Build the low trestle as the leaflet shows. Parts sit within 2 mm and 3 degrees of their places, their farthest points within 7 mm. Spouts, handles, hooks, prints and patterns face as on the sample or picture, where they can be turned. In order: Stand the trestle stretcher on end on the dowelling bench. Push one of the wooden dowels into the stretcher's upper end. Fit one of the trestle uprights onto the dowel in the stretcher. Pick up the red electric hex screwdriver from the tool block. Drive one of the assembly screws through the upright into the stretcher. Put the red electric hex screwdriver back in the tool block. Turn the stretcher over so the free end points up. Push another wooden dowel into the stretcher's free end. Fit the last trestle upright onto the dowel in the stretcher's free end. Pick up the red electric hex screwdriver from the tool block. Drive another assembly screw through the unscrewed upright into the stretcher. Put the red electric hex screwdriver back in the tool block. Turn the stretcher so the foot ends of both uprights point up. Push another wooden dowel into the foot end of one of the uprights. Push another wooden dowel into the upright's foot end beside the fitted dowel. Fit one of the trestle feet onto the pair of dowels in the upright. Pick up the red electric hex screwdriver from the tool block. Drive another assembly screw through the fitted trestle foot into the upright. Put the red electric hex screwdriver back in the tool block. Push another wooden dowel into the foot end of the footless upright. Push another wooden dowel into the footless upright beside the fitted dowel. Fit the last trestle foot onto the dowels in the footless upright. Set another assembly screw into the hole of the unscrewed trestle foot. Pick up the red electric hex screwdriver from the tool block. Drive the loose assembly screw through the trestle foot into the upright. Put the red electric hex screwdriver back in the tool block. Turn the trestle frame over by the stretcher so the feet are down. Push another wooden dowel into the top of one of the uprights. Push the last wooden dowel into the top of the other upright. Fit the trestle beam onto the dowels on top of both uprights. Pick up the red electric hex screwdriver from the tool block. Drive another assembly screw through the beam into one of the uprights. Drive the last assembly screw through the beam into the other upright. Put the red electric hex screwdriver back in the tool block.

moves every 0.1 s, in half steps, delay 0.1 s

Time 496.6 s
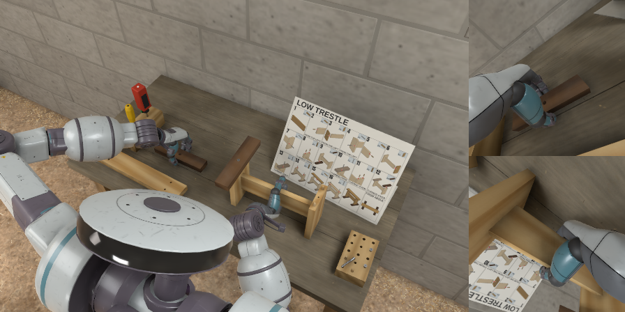C550 R523781450543484589506599515025t521529649i529581651m506567652e524818310 L428800502500600500450500413049t522477653i530408655m506408654e319708428

Lt500496500i500506500m500505500
Rm501492497 Lt500499500i500501500m499500500
Lt501480496i500512497m500505498
Lt504460488i500524493m500512496
Lt506448480i500534488m501517494
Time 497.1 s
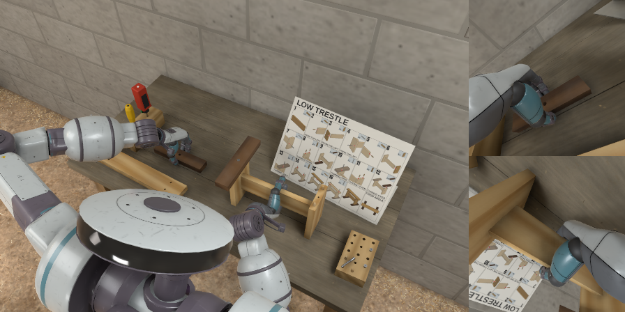C550 R523781450543484589506599515024t521529649i529581651m507566651e524818310 L428800502500600500450500413043t521475653i530412655m506411654e319708428

L500500500
Lt506448479i499536487m501519494
Lt506449479
hold
L500496500
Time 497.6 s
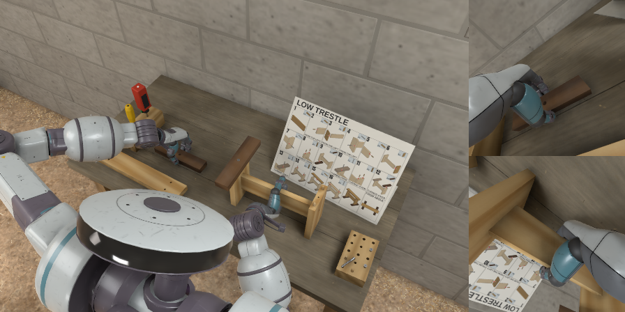C550 R523781450543484589506599515024t521529649i529581651m507566651e524818310 L428800502500600500450500413041t522473653i530412655m506411654e319708428

L500480500
L502458500
L509430496500504500500
L519412488500510500500
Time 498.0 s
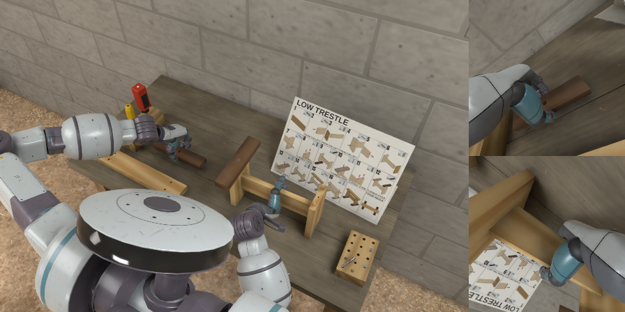C550 R523781450543484589506599515024t521529649i529581651m507566651e524818310 L429791502500600500449500414041t522473653i530412655m506411654e317707427

L536408478500518500500
L551414469498524500500
L558418465498528501500e514480518
L559418467500528502500e520478521
